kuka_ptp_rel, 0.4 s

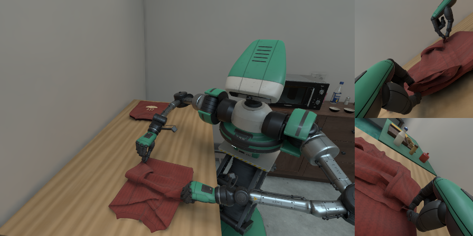R joints 129 115 -125 136 60 -34 18, 457 -330 853, 33 9 -94, 91 23 34, 0, tips 16 40 123, 17 54 124, 6 45 63, -10 43 56, -22 41 51. L joints 81 49 -90 116 39 -10 32, 490 -52 832, 26 -53 -81, -37 72 -58, 0, tips 16 -38 123, 16 -56 124, 7 -45 62, -10 -43 56, -22 -42 51. Torso joints 162. Base. Camera 939 264 1434, -70 -58 -42, -66 75 4

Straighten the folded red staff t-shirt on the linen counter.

L: PTP_REL {A1 2.91, A2 -1.01, A3 -1.72, A4 -0.57, A5 2.31, A6 0.01, A7 0.00}
L: GRIP(6.5)
L: SET_thumb({thumb_x -1.2, thumb_y 16.2, thumb_z 3.1})
L: SET_index({index_x -2.0, index_y -14.6, index_z 3.2})
L: SET_middle({middle_x 0.0, middle_y 1.9, middle_z 9.1})
L: SET_ring({ring_x 0.2, ring_y 2.7, ring_z 9.5})
L: SET_little({little_x -0.6, little_y 0.4, little_z 4.6})
